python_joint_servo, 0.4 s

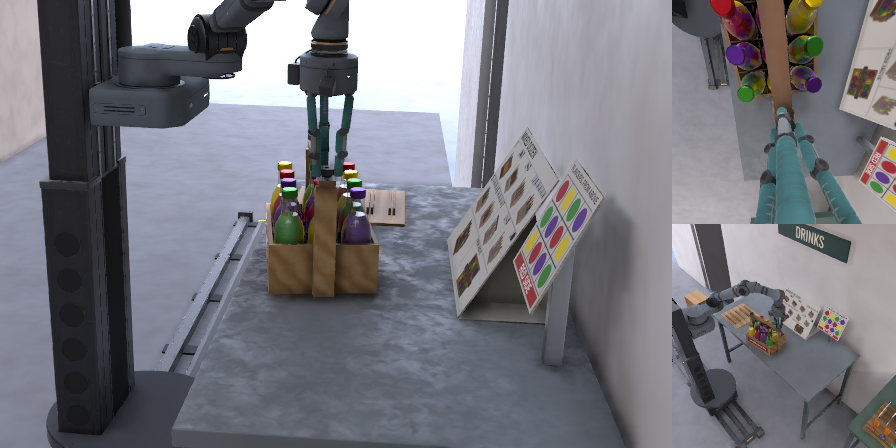R joints 5 49 53 50 -27 92 141, 504 -404 242, 0 0 -100, 68 74 0, 29. Torso joints 799. Base. Camera 681 -1989 660, -9 95 -31, 99 11 3
arm.servo_j([0.084, 0.855, 0.919, 0.877, -0.476, 1.606, 2.467])
arm.gripper.move(0.029)
torso.move(0.799)
base.move(0.000, 0.000, 0.000)

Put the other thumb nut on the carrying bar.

arm.servo_j([0.089, 0.848, 0.922, 0.872, -0.477, 1.609, 2.467])
arm.gripper.move(0.044)
